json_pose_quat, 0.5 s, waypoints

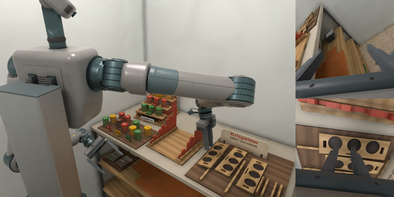R 416 -573 967, -7 -19 -98, 93 -37 0, 34. L 209 -79 869, -15 -88 -44, -78 38 -50, 128. Base. Camera -537 -611 1629, 85 35 -38, 37 -93 -2
{"right": {"position": [0.416, -0.573, 0.967], "rotation": [0.059, 0.822, 0.560, -0.084], "gripper": 0.034}, "left": {"position": [0.209, -0.079, 0.869], "rotation": [0.287, 0.334, -0.780, 0.444], "gripper": 0.128}, "base": [0.000, 0.000, 0.000]}

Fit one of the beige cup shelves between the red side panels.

{"right": {"position": [0.412, -0.583, 0.912], "rotation": [0.062, 0.815, 0.569, -0.088]}, "left": {"position": [0.209, -0.080, 0.869], "rotation": [0.288, 0.334, -0.780, 0.445]}}
